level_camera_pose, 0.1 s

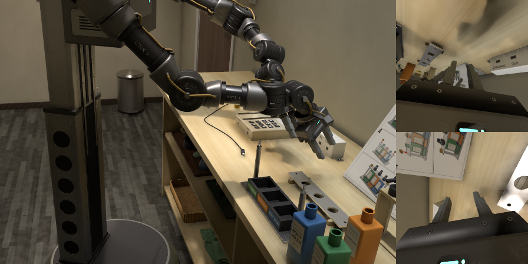R 412 521 1124, 56 82 10, -61 49 -62, 52. L 341 513 1214, 44 79 -44, 70 0 71, 27. Base. Camera 615, 2 40 92, 100 -5 0
R603630531556582510439549438052 L585628554544579456570500571027 B500500500

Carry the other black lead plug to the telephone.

R605628531554582518429556458034 L579629554536584460577497563034
